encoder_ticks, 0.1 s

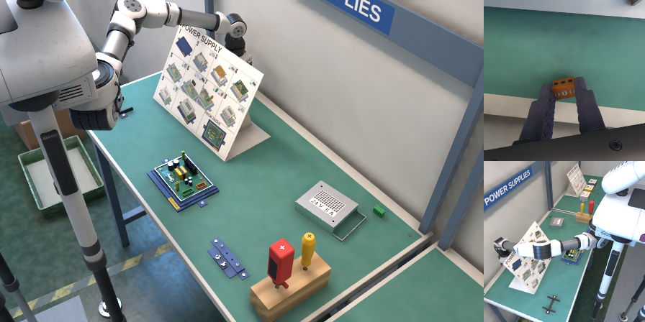R joints -60 103 116 75 69 69 144, 790 269 37, 0 0 -100, -45 89 0, 22. Torso joints 669. Base. Camera 77 -1047 1094, 35 62 -70, 87 -49 0
1371,3221,3366,2903,2838,2835,3690,22,669,0,0,2048

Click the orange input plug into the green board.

1369,3227,3362,2903,2834,2841,3691,0,669,0,0,2048
